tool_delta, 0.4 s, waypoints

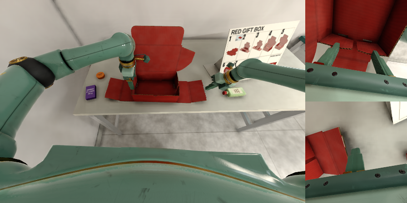R 338 507 371, -34 92 19, 93 35 -4, 0. L -110 443 372, 0 100 0, -3 0 -100, 79. Base. Camera 536, 0 88 48, 100 0 0

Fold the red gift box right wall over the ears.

R499502508499500500501 L499504512501500500501 B500500500
